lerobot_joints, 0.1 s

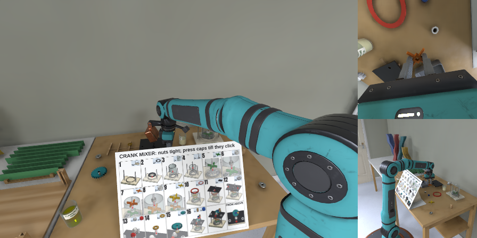R joints -34 3 105 0 73 -55, 569 345 883, 0 0 -100, -100 2 0, 26. Base. Camera -66 252 1393, 88 6 -47, 7 -100 -1
{"j1.pos": -34.2, "j2.pos": 2.9, "j3.pos": 104.6, "j4.pos": 0.0, "j5.pos": 72.5, "j6.pos": -54.7, "grip.pos": 23, "forward.pos": 0.0, "left.pos": 0.0, "turn_left.pos": 0.0}

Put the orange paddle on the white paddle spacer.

{"j1.pos": -30.2, "j2.pos": 3.5, "j3.pos": 101.1, "j4.pos": -0.1, "j5.pos": 75.6, "j6.pos": -54.7, "grip.pos": 14, "forward.pos": 0.0, "left.pos": -0.1, "turn_left.pos": 0.0}
